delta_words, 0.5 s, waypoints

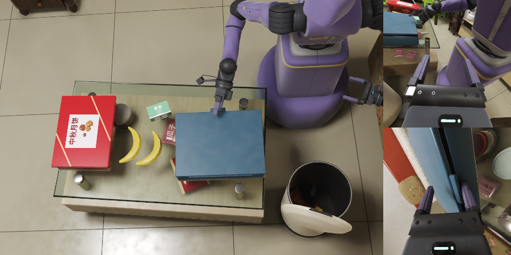R -42 1730 772, -27 57 -78, 19 82 54, 56. L 449 1642 805, -92 7 39, 38 -9 92, 68. Camera 2212, -8 92 38, 100 8 0

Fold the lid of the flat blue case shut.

R left 1 down 10 tipaway 0 open 1 L right 0
